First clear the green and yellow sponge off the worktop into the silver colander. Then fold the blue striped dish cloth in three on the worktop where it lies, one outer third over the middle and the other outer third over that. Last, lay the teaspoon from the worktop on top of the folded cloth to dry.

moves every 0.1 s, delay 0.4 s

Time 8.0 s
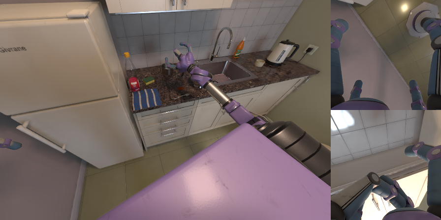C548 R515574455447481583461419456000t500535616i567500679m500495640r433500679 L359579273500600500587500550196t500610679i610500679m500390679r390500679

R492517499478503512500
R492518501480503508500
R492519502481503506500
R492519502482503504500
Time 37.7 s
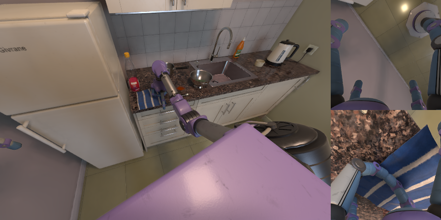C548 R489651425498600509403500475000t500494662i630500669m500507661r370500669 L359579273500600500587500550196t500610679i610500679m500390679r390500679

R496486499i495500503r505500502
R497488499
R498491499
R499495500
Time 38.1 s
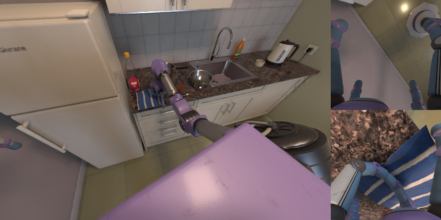C548 R488648425498600509403500475000t500494662i620500674m500506661r380500675 L359579273500600500587500550196t500610679i610500679m500390679r390500679

hold
hold
hold
R505505501499501500500t500510489i503500499m500483483r497500499
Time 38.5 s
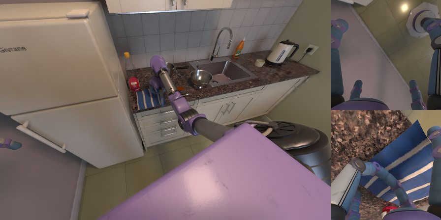C548 R487643424498600509403500475000t500494662i616500677m500506661r385500677 L359579273500600500587500550196t500610679i610500679m500390679r390500679

R511509503t500495496i514500492m500500493r486500493
R511512503t500484499i517500490m500522502r475500485
R507512502t500479502i521500487m500522503
R503512501t500479504i519500487m500524505r485500489
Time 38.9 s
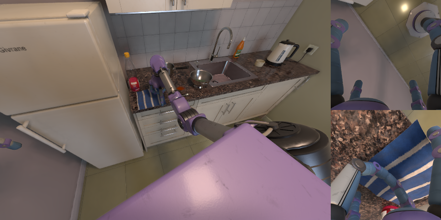C548 R487643424498600509403500475000t500494662i616500677m500507661r385500677 L359579273500600500587500550196t500610679i610500679m500390679r390500679

R501511500m500513502r491500493
R500507500m500506501r494500495
R500503500t500499500i503500497
hold
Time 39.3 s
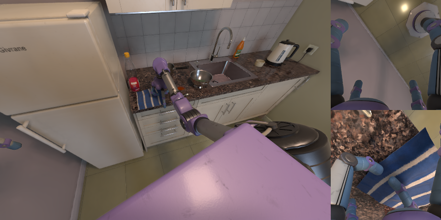C548 R491648425498600508403500475030t500475662i638500664m500524661r361500663 L359579273500600500587500550196t500610679i610500679m500390679r390500679

Rt500501500
Ri504500497
R500501500t500501500m500499500
R500502500i502500498
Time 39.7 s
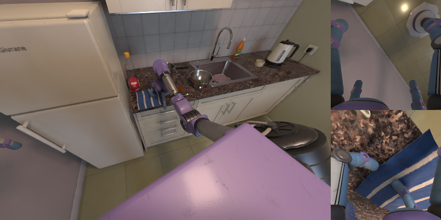C548 R491650425498600508403500475047t500466663i644500660m500533663r354500658 L359579273500600500587500550196t500610679i610500679m500390679r390500679

R500503500
hold
R500503499
hold
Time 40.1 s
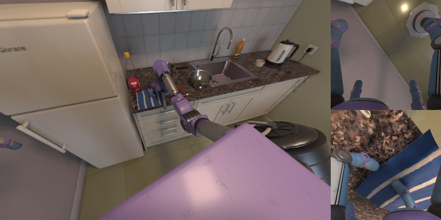C548 R491650425498600508403500475046t500467663i646500657m500533663r354500657 L359579273500600500587500550196t500610679i610500679m500390679r390500679

Rm501500501
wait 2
R499503500t500503500m500496501
R498503499
R497503499t500505501m500496501
R497502499t500504501m500496501
R497502499t500504501m500497501
R497503499t500504500m500496501
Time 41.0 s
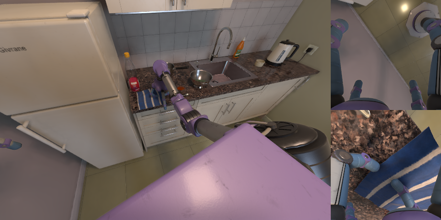C548 R491651425498600508403500475040t500470662i646500657m500529662r354500657 L359579273500600500587500550196t500610679i610500679m500390679r390500679

R497503498t500504500m500496501
R497502498t500504501m500496501
R497502499t500504501m500496501
R497502499t500504501m500496501
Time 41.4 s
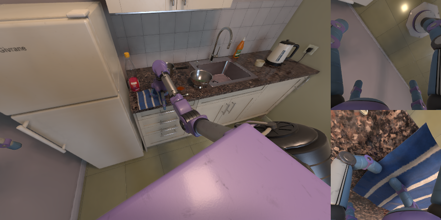C548 R489651425498600508403500475029t500475662i646500657m500524662r354500657 L359579273500600500587500550196t500610679i610500679m500390679r390500679

R497503499t500504501m500496501
R497503499t500504501m500496501
R497503498t500504501m500496501
R496503498t500505501m500496501
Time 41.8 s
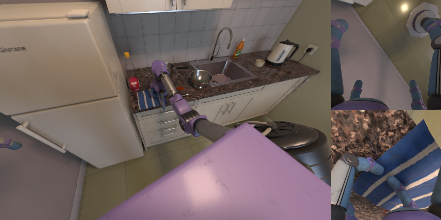C548 R488651425498600508403500475017t500481662i646500657m500518662r354500657 L359579273500600500587500550196t500610679i610500679m500390679r390500679

R497503499t500505501m500496501
R497503499t500504501m501496501
Rt500502500m500499501
Rt500506495i497500503m500491493r503500503
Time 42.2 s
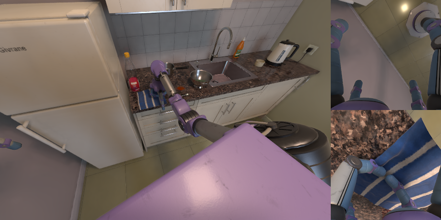C548 R487651424498600508403500475005t500487662i646500657m499512662r354500657 L359579273500600500587500550196t500610679i610500679m500390679r390500679

R498505499t500512490i493500506m500483486r507500506
Rt500517486i493500506m500477479r507500506
Rt500516487i492500506r508500506
Ri492500506r508500506
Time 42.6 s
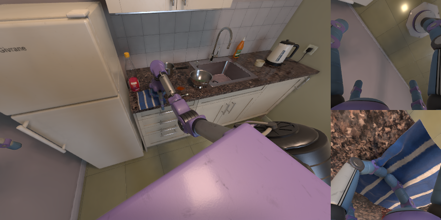C548 R486650424498600508403500475000t500490664i646500657m500509663r354500657 L359579273500600500587500550196t500610679i610500679m500390679r390500679

Ri492500506r508500506
Ri492500505m500478482r508500505
Ri492500505r508500505
Ri492500505r508500505
